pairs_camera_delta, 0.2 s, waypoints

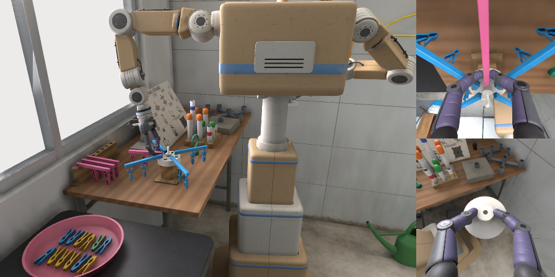R 403 -190 1533, -54 40 74, 70 -28 66, 27, tips 0 -22 146, 0 21 147. L -215 54 1269, 22 93 29, 27 -35 90, 7, tips 0 14 145, 0 -10 146. Base. Camera 648, -1 -92 -38

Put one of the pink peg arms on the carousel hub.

R: position x=+0 y=+0 z=+0 rotation rx=+0.0 ry=+0.0 rz=+0.1 grip=-15 thumb thumb_x=+0 thumb_y=+7 thumb_z=-2 index index_x=+0 index_y=-10 index_z=-3 | L: position x=+1 y=+2 z=+1 grip=+7 thumb thumb_x=+0 thumb_y=+4 thumb_z=+0 index index_x=+0 index_y=-4 index_z=+0
